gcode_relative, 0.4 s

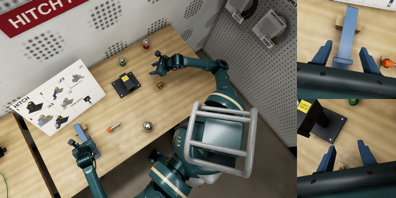R 494 -218 141, 57 26 -78, 42 -91 0, 49. L 509 357 96, 57 -16 -81, -27 -96 0, 62. Base. Camera 174 214 1179, 20 -25 -95, -76 -65 1

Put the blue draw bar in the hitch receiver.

T2 G91 G1 X6.3 Y-1.7 Z-15.9 A0.0 B0.0 C0.0 S54.0
